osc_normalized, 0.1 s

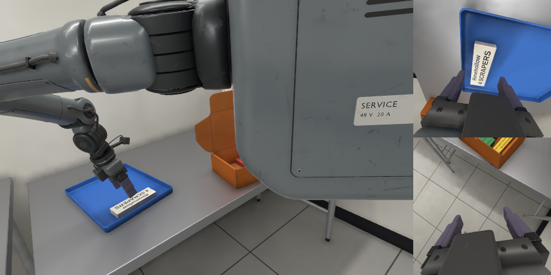R 477 -215 162, 3 49 -87, 100 -5 0, 94. L 329 542 77, 23 -16 -96, 58 82 0, 76. Base. Camera -291 156 490, 92 15 -36, 12 -99 -9

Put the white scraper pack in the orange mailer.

[0.000, 0.000, 0.000, 0.000, 0.000, 0.000, -1.00, 0.027, -0.036, -0.112, 0.000, 0.000, 0.000, -0.45, 0.000, 0.000, 0.000]
